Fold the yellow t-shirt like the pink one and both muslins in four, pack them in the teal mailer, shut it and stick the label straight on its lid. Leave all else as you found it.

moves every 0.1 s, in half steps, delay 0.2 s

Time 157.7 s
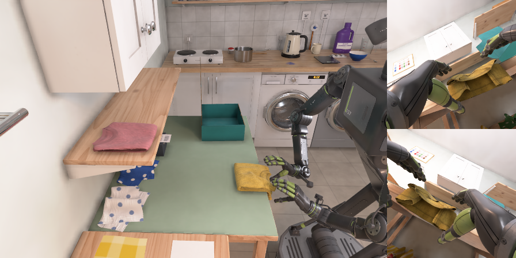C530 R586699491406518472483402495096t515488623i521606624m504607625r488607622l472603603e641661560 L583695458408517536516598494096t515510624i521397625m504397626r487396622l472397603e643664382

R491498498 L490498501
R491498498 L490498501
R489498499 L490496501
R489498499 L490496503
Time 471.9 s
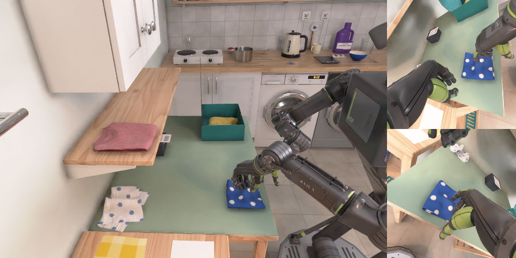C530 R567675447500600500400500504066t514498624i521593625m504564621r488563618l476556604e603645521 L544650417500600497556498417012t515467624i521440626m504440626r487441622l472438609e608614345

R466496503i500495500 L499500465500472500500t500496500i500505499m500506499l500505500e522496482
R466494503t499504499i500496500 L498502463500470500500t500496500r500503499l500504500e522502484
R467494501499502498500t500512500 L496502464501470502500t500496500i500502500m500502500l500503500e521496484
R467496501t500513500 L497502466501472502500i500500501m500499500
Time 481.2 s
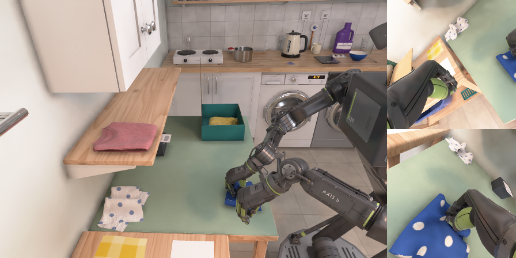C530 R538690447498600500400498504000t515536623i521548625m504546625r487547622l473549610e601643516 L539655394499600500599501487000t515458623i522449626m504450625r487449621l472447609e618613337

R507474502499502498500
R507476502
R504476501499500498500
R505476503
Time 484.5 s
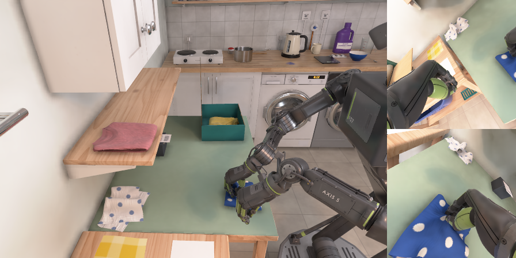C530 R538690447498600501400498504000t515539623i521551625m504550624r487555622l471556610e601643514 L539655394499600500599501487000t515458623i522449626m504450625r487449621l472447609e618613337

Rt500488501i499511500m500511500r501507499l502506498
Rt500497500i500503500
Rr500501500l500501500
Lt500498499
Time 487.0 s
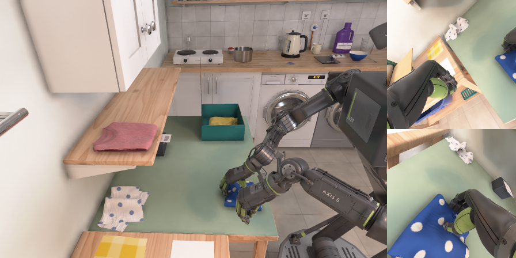C530 R538690447499600500400499504038t515521625i521573625m504573625r487574621l472576609e601643514 L539655394499600500599501487000t515458624i522448626m504450625r487449621l472447609e618613337

R503462503
R502474501
R502490501t500500501
hold
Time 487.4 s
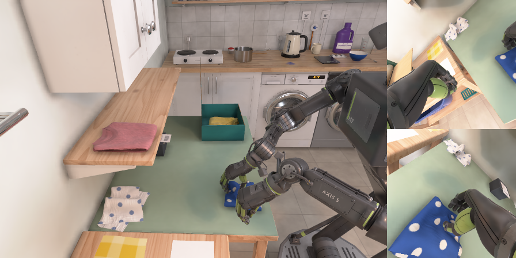C530 R538683447500600500400500504038t515521624i521573625m504573625r487574621l472576609e600641515 L539655394499600500599501487000t515458624i522448626m504450625r487449621l472447609e618613337

hold
R509492502498506499500t500488500i500512500m500513500r500512500l500512500
R515484502498514499500t500477500i500522500m500523500r500521500l501518498
R517482502500516500500l501515498
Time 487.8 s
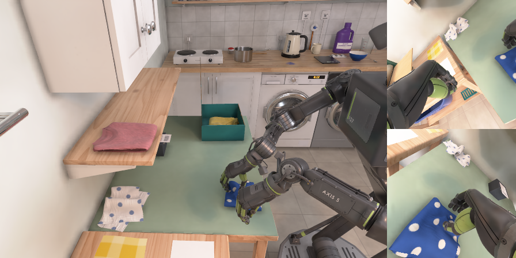C530 R538682447500600500400500505039t515520625i521574625m504574625r487574621l472576609e600641515 L539655394499600500599501487000t515458624i522448626m504450625r487449621l472447609e618613337

R516482500500516500500r500511500
R516484500500516500500l500503499
R517488502500516500500i500501500l499503499
R517494502500516500500
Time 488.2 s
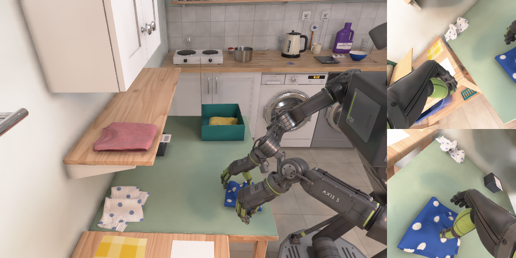C530 R541679447500600499401500517082t515498625i521595626m504595625r487596622l473594607e600641513 L539655394499600500599501487000t515458624i522448626m504450625r487449621l472447609e618613337

R515498502500516500500
R515500502500516500500
R516502504500518500500
R515502502500516500500
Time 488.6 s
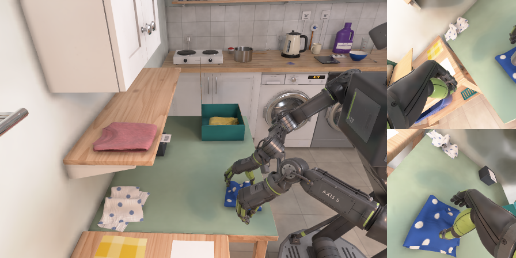C530 R544678447500600499404500528083t515498625i521596626m504596625r487596622l472597606e601642511 L539655394499600500599501487000t515458624i522448626m504450625r487449621l472447609e618613337

R515502502500516500500e499498488
R515502502500516500500e497494488
R513502503500516500500e497494488
hold
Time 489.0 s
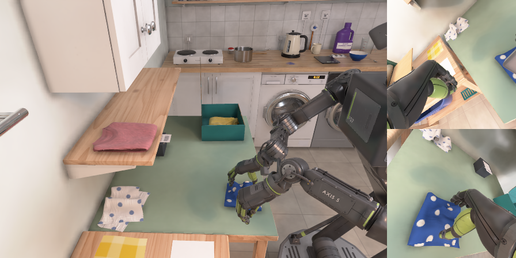C530 R547679447500600499409500540083t515498625i521596626m504596625r487596622l472597606e601643508 L539655394499600500599501487000t515458624i522448626m504450625r487449621l472447609e618613337

R505498503
hold
hold
R502510499500502500500
R502520499501504502500e498498492
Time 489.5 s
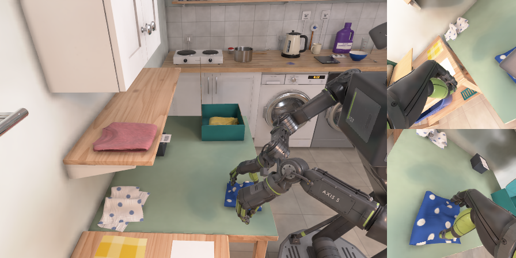C530 R548679447500600499411500545083t515498625i521596626m504596625r487596622l472597606e601642508 L539655394499600500599501487000t515458624i522448626m504450625r487449621l472447609e618613337

R504526499502506501500e495494495
R502524499501506502500e496494493
R501524498501504502500e498498492
R502522499501504502500e498498492
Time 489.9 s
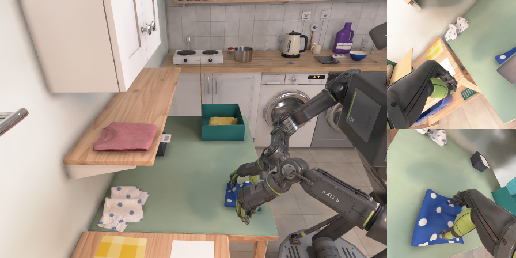C530 R548683447499600500412499548083t515498625i521596626m504596625r487596622l472597606e601642507 L539655394499600500599501487000t515458624i522448626m504450625r487449621l472447609e618613337

R502514501e498498494
hold
hold
hold
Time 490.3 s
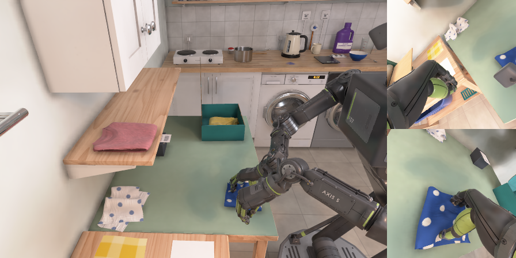C530 R548688447498600500414498550083t515498625i521596626m504596625r487596622l472597606e601642506 L539655394499600500599501487000t515458624i522448626m504450625r487449621l472447609e618613337

hold
R502500501
R502502501
R502502501 Lt500498499
R502502501
R502502501
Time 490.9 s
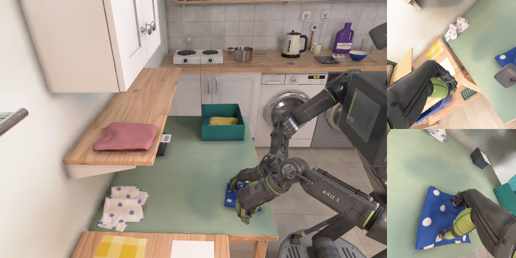C530 R548689447498600500414498550083t515498625i521596626m504596625r487596622l472597606e601642506 L539655394499600500599501487000t515458624i522448626m504450625r487449621l472447609e618613337

hold
hold
hold
R503500505500494500500 Lt501497499
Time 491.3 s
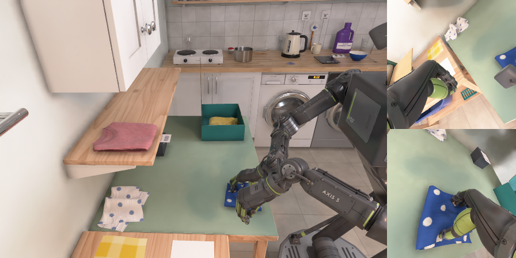C530 R548689446498600500414498550083t515498625i521596626m504596625r487596622l472597606e601642506 L539655394499600500599501487000t514458624i522449626m504450625r487449621l472447609e618613337

R504500507500484500500
R505502511499476498500
R505502511499472498500
R505502511500472500500
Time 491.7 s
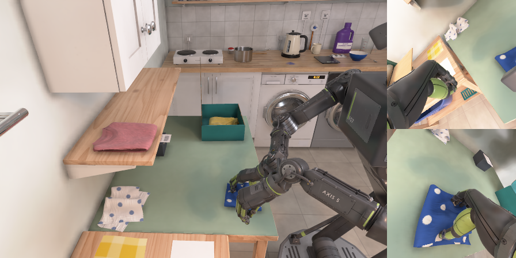C530 R549690447499600500410499543083t515498625i521596626m504596625r487596622l472597606e601642508 L539655394499600500599501487000t515458624i522449626m504450625r487449621l472447609e618613337

R507502511500472500500
R507502511500472500500t499500500
R505502511500472500500
R506502513500472500500
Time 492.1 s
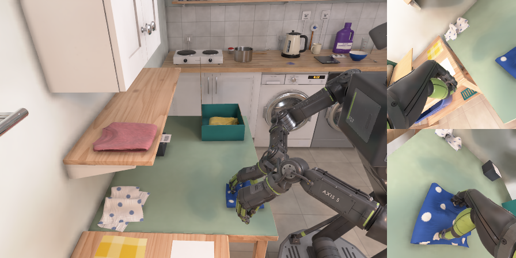C530 R550690449499600500403499523084t516497625i521596626m504596625r487596622l472597606e601643516 L539655394499600500599501487000t515458624i522449626m504450625r487449621l472447609e618613337

R506500513500472500500t498501500
R508502512499472498500
R508502512500472500500
R509502512500472500500
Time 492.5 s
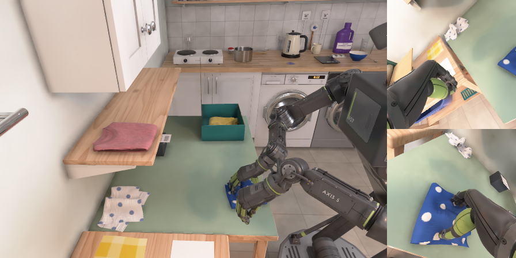C530 R551690451499600500400499503084t515497625i521596626m504596625r487596622l472597606e602642524 L539655394499600500599501487000t515458624i522449626m504450625r487449621l472447609e618613337

R509502512499472498500t498500499
R509502512499472498500
R511502511500472500500
R511500511500472500500t500499500
